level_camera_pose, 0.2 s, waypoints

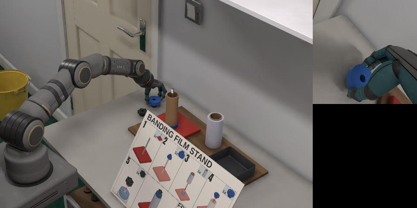R 12 1171 1743, 0 100 0, 80 0 60, 45, tips 13 7 104, 17 64 105, 3 65 105. Camera 2050, 1 57 82, 100 -2 0
R503793686500600500580500560045t500500500i500500500m500500500

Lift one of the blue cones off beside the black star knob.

R503793686500600500579500562046t500499500i500501500m500501500
